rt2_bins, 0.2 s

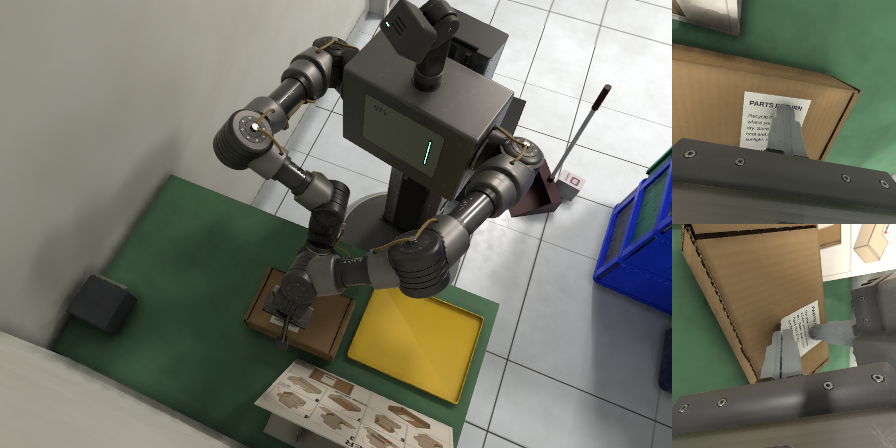R 528 6 108, 62 16 -77, 74 19 64, 0. L 611 -4 94, 6 -20 -98, 24 -95 21, 0. Base. Camera 795 307 1310, -35 -27 -90, -60 80 -1

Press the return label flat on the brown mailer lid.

0 128 128 128 128 128 128 172 128 128 128 128 128 128 255 128 128 128
